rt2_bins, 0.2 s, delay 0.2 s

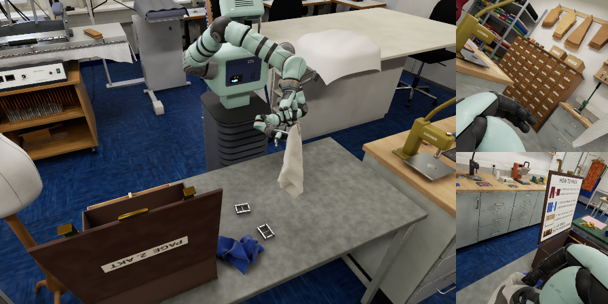R 607 -54 405, 42 18 -89, 38 -93 -2, 0, tips 13 38 102, 18 47 105, 2 40 102. L 460 29 189, 88 -45 -11, -46 -89 -2, 55, tips 13 -6 105, 18 -73 105, 3 -73 105. Base. Camera 1308 -578 935, -74 30 -61, 38 92 -2

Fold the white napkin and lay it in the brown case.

0 134 130 127 127 132 122 255 128 128 128 128 128 128 128 128 128 131 120 128 127 126 137 82 128 128 128 128 128 128 128 128 128 128 128 128
